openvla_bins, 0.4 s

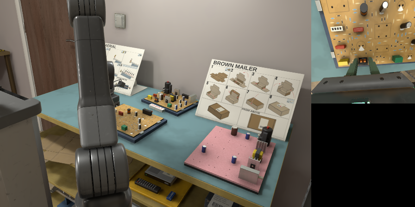R -215 68 1123, -3 91 41, 81 27 -53, 32. Base. Camera 568, 3 -91 -41

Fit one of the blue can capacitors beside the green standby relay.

127 126 127 128 128 128 84 128 128 128
